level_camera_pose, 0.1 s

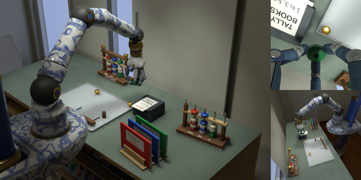R -7 878 1666, 0 100 1, -69 -1 72, 27, tips 0 -22 146, 19 11 146, -18 10 146. Base. Camera 1029, -1 49 87, 100 1 0
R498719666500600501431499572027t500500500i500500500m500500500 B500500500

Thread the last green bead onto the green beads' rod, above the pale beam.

R511715657500600501441499581012t500509497i487492494m512493494
